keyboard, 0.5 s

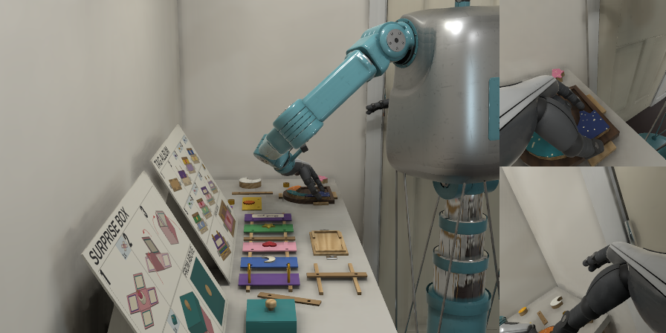R 393 324 1967, -89 35 -29, -38 -24 89, 96, tips 15 -12 123, 21 106 124, 4 106 125. L 197 525 1836, 59 79 -13, -22 1 -98, 40, tips 14 -10 124, 15 -84 125, 7 -44 66. Base. Camera 552, 0 24 97, 100 2 0

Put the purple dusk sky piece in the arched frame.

L> a5 r28 s1 q2 j1 middle 0 1 4
